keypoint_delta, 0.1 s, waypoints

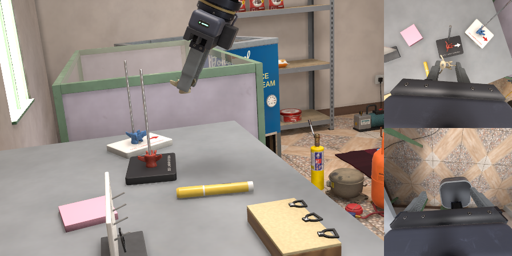R 458 163 820, 0 100 0, 94 0 34, 110. L -16 124 764, -43 90 11, 24 0 97, 38. Camera 294, -2 26 96, 100 8 0

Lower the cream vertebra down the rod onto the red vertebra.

R500500500500500501500501501 L479466521488499477505499493
